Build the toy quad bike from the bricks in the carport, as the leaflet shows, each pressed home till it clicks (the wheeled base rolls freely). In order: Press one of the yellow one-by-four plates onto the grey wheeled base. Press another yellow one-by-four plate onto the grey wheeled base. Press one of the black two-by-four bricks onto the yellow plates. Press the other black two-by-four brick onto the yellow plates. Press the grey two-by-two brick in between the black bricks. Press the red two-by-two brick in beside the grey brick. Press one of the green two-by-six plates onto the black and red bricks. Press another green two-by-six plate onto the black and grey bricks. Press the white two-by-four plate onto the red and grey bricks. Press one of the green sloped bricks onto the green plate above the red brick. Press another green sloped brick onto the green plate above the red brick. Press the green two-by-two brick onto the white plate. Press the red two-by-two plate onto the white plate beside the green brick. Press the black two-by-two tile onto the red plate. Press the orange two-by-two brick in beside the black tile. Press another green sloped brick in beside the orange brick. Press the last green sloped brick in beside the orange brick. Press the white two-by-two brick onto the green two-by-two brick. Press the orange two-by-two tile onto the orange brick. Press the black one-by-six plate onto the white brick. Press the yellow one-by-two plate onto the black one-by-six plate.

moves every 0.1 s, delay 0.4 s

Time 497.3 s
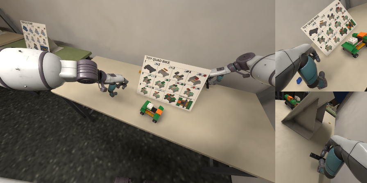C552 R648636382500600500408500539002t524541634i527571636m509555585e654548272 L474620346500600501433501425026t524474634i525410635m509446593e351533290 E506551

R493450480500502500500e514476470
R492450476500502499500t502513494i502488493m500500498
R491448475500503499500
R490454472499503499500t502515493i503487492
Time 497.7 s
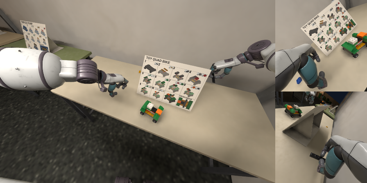C552 R647617379501600501408501540002t524541634i527571636m509555583e659538265 L474620346500600500433501425026t524474634i525410635m509446593e351533290 E506551

R489452473500503500500
R485453472500503500500i503486492m500501498e509488468 Le500501500
R480457471500503500500e508490469
R470466470500502499500e507495471
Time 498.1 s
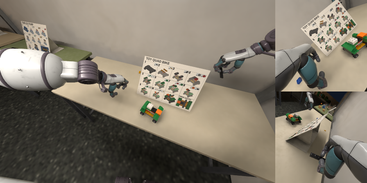C552 R644598370503600501410502543002t524541634i527571636m509555581e665531252 L474621346500600500433501425026t524474634i525410635m509446593e352533291 E506551

R461476471500502499500e506499474
R454492475500502499500e504500482
R450505479500502500500e503503487
R449516483499502500500e501502496
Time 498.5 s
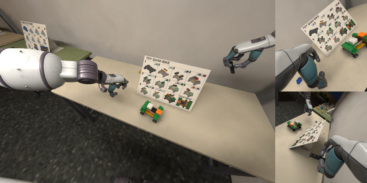C552 R638578358505600502412503547001t525542634i530571636m509556579e669525238 L474620346500600500433501425026t524474634i525410635m509446593e352533290 E506551

R449522486e500501501
R450524488500501501500
R450525488501501501500
R450525488501501500500
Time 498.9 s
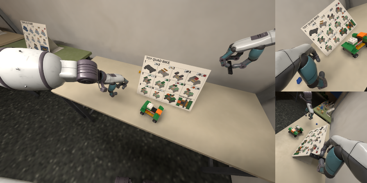C552 R620573348507600503414505550001t525542634i530571636m509556579e671525230 L474620346500600501433501425026t524474634i525410635m509446593e352532290 E506551

R450525488501501500500e497498513
R450525488e496496516
R449525488500501500500t502515493e494496522
R450526488500502500500e493499525
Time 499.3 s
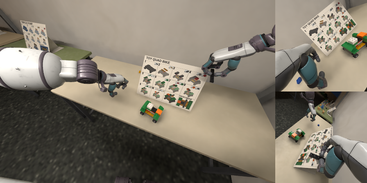C552 R600582342508600502415506552001t525542634i530571636m509556579e671526231 L474620346500600500433501425026t524474634i525410635m509446593e352532290 E506551

R450525488e491497528
R450525487501501500500e490496530
R450525487501501500500e486496535
R450525488
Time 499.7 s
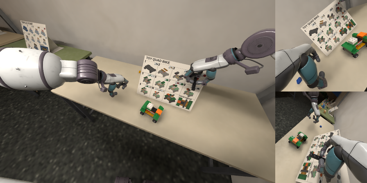C552 R579592337509600502416507554001t525542634i530571636m509556579e669525238 L474620346500600501433501425026t524474634i525410635m509446593e352532290 E506551

R450525489501501500500
R450525488501501500500
R451526488501501500500e476509545 Le501500500
R454527488501501500500e475512543
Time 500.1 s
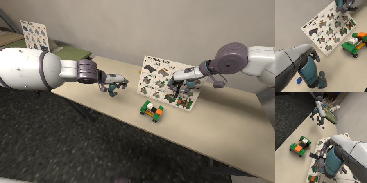C552 R559602332510599502417507556001t525542634i530571636m509556579e664523252 L474620346500600501433501425026t524474634i525410635m509446593e351532290 E506551

R459527490501501500500
R474527493
R488520498
R498513499
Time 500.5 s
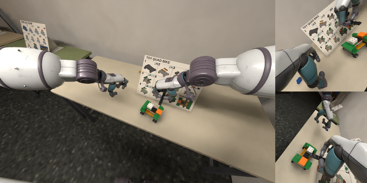C552 R539613328511599503418507557001t525542634i530571636m509556579e656525270 L474620346500600500433500425026t524474634i525410635m509446593e351533290 E506551

Rt503515492
hold
hold
R499501500496503500500
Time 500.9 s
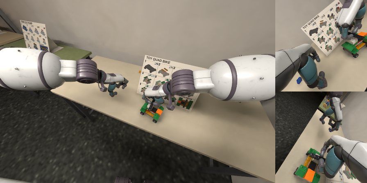C552 R527622325511599503419508558001t525542634i530571636m509556579e649531281 L474619345500600501433501425026t524474634i525410635m509446593e352533289 E506551

R498501500493505499500
R499502500494504499500
R499502500
R500504500
